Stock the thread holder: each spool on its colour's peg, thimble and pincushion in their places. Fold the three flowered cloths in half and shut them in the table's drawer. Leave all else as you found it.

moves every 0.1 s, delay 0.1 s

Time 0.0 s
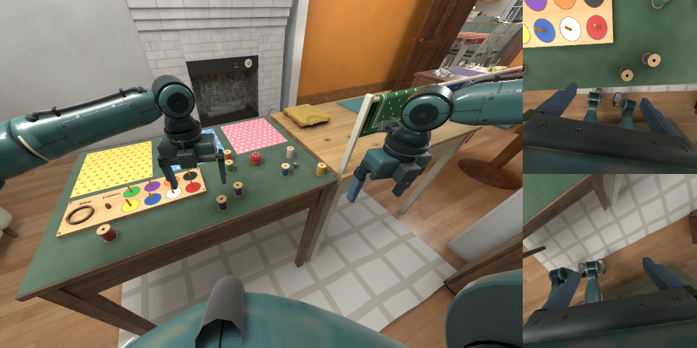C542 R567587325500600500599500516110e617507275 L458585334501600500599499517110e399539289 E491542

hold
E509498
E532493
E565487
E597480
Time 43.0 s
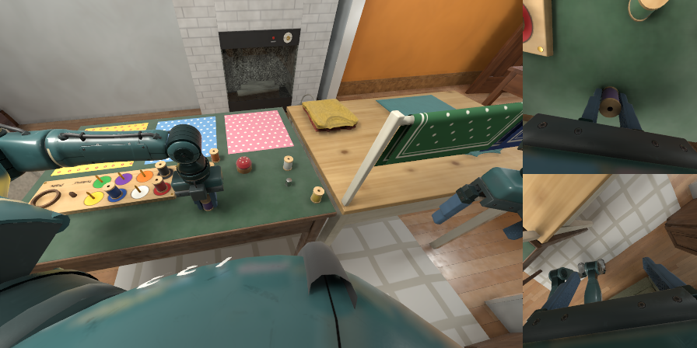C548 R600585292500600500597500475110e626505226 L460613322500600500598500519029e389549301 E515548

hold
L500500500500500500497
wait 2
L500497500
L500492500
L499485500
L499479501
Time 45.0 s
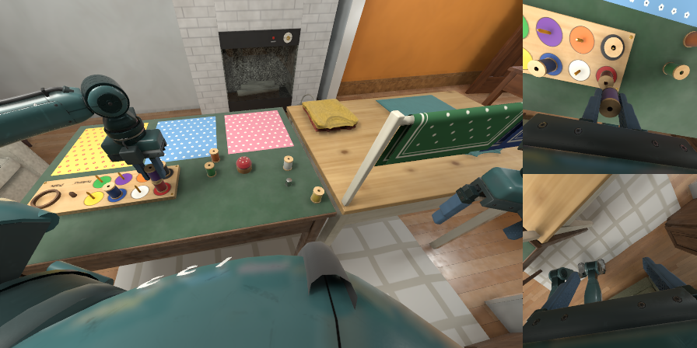C548 R600585292500600500597500475110e626505226 L424594332500600500598500519028e373539278 E515548

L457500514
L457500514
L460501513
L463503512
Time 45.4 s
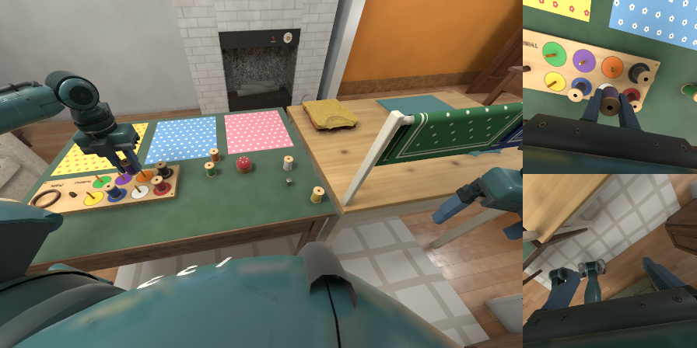C548 R600585292500600500597500475110e626505226 L405594338500600500598500519028e371537272 E515548

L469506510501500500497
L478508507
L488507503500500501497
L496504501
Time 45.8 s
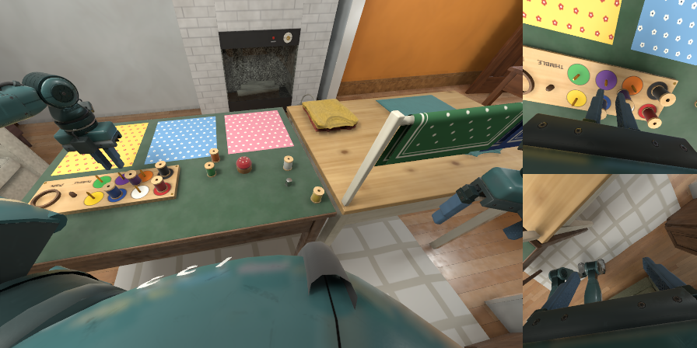C548 R600585292500600500597500475110e626505226 L392596342501600500598499519022e370537270 E515548

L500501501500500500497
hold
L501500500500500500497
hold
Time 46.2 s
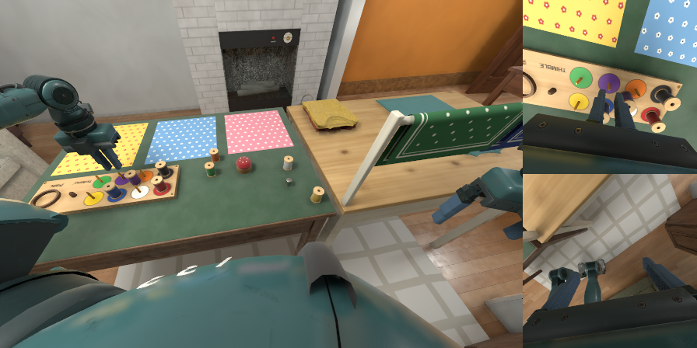C548 R600585292500600500597500475110e626505226 L390598343500600500598500519017e370537271 E515548

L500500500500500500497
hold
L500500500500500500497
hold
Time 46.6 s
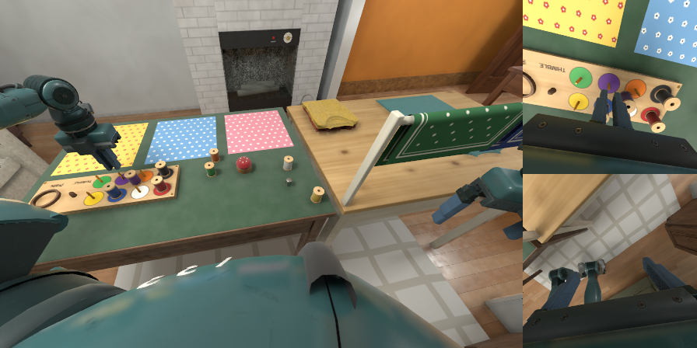C548 R600585292500600500597500475110e626505226 L390598343500600500598500519011e370537271 E515548

L500500500500500500510
L501500500
L502500499500500500519
L504499499
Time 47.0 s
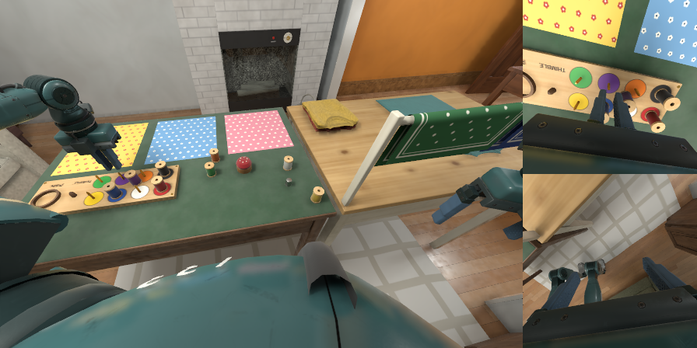C548 R600585292500600500597500475110e626505226 L391598343500600500598500519015e370537271 E515548

L505499499500500500520
L507498498
L508498498500500500508
L508499498
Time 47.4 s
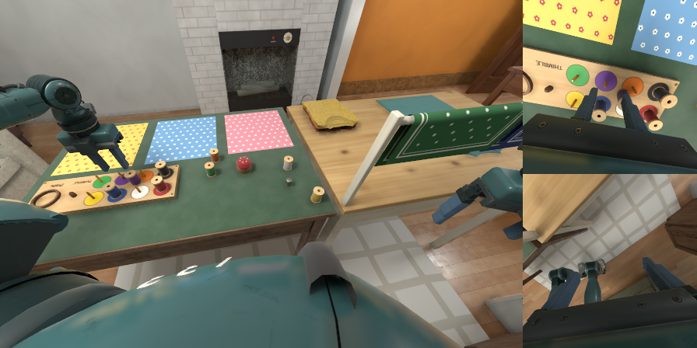C548 R600585292500600500597500475110e626505226 L393597342500600500598500519044e370537271 E515548

L508500498
L509500498
L509501497
L509503497
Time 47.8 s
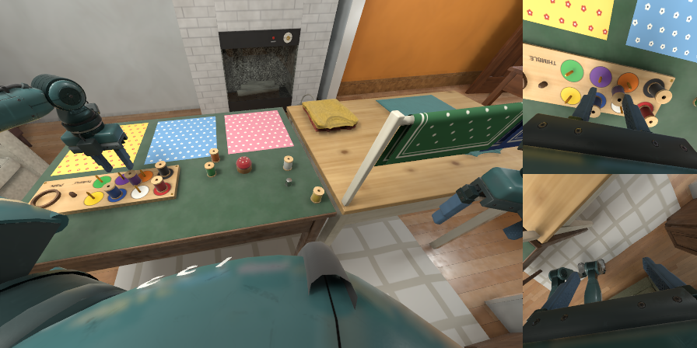C548 R600585292500600500597500475110e626505226 L397597341500600500598500519046e370537271 E515548

L509504497
L508506498
L506508498
L504510499
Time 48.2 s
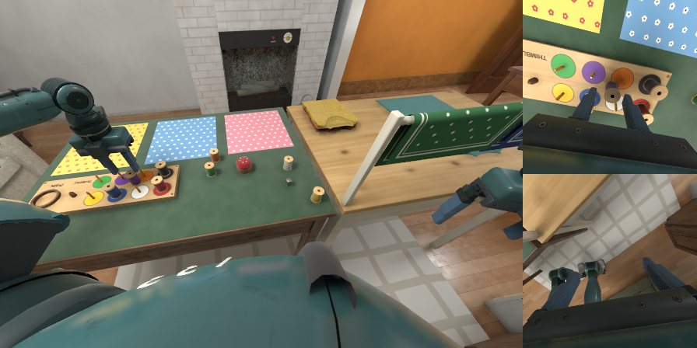C548 R600585292500600500597500475110e626505226 L401599340500600500598500519046e371538272 E515548

L502512500
L501514500
L501514500
L500513500
